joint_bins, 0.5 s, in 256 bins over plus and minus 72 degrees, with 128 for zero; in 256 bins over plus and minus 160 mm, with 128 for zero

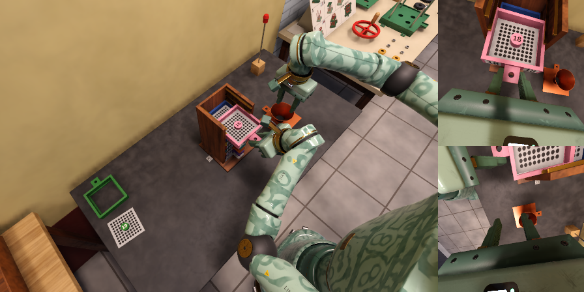R joints 80 29 -61 84 128 -141 13, 535 -182 299, -1 1 -100, 100 1 -1, 42. L joints 59 0 -66 91 52 -119 107, 535 -51 229, 64 0 -77, -1 -100 0, 31. Torso joints 365. Base. Camera 344 296 895, 35 -32 -88, -69 -72 -1

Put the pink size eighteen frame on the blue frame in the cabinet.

128 128 128 127 128 128 128 98 140 124 127 98 123 157 107 116 128 128 128 128
